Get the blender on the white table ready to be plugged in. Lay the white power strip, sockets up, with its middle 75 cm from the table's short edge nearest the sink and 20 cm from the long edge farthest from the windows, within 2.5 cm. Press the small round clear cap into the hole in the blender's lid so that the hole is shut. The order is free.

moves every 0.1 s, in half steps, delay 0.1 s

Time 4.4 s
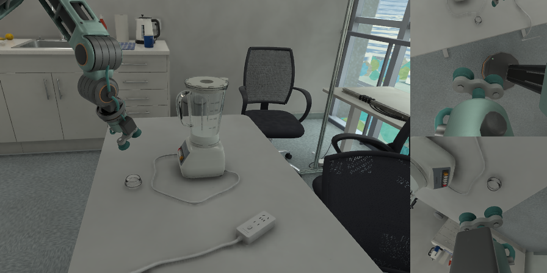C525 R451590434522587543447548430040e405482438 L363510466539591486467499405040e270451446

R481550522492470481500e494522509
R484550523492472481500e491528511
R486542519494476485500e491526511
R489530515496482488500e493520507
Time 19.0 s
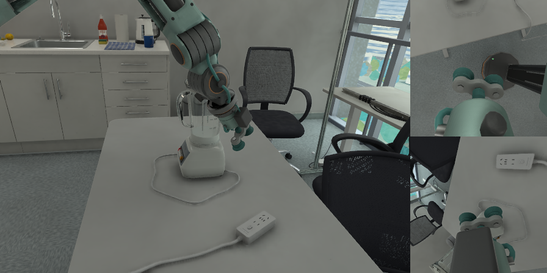C525 R527577411550582527451553431040e457470402 L363510466539591486467499405040e270451446

R511592446498514494500
R513588448497514492500
R511574456497510492500
R507554468499508496500
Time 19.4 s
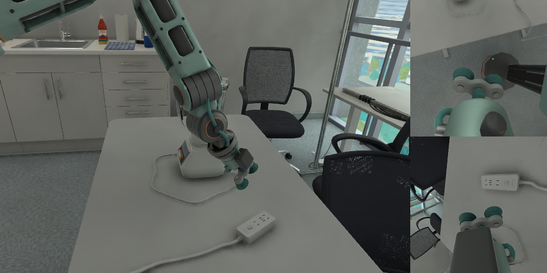C525 R530599398557580520447554435040e468488401 L363510466539591486467499405040e270451446

R504532481
R502512492
hold
hold
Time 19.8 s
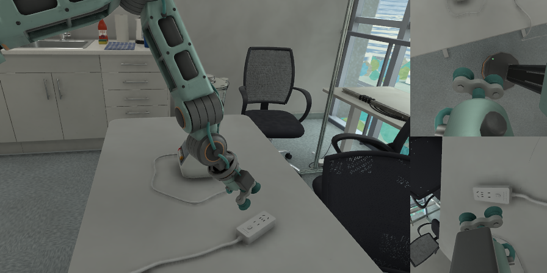C525 R531605394559579518446555437040e471492400 L363510465539591486467499405040e270451446

hold
R505508504499500506460
R511518509498500511500
R520532515498500518500
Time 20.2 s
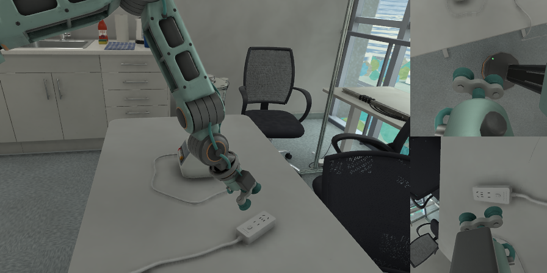C525 R532606395557580518444553436040e471492400 L363510466539591486467499405040e270451446

R526540521498498526500
R532546522497498531500
R531548524498498533500
R530548523498498533500
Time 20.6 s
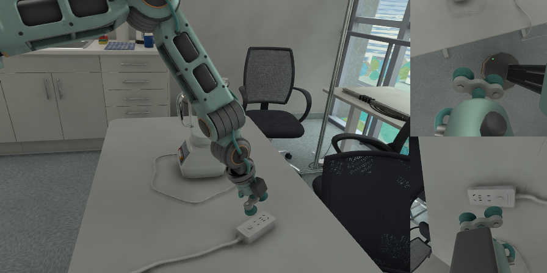C525 R538615399540590517436541435000e475500397 L363510466539591486467499405040e270451446

R528546520498496528500
R518542512498498518500
R508536504498500508500
R501530502
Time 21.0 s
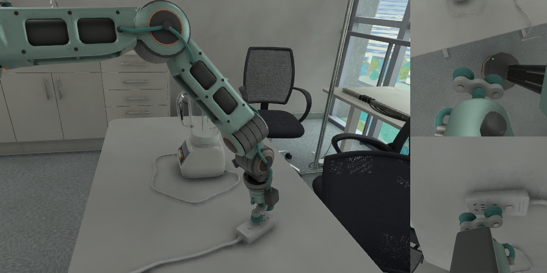C525 R543625403523596515430527434000e480515391 L363510466539591486467499405040e270451446

R498524501
R497514499
R500504500
R500490500502500496500
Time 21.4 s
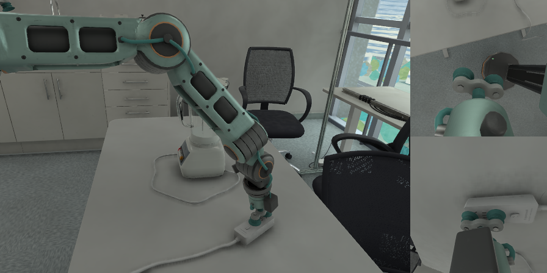C525 R543628403522596515430526433000e480518390 L363510466539591486467499405040e270451446

R497472499503500493500
R494450502503500491500e490446517
R491430501502500489500e484432523
R491424501501500487500
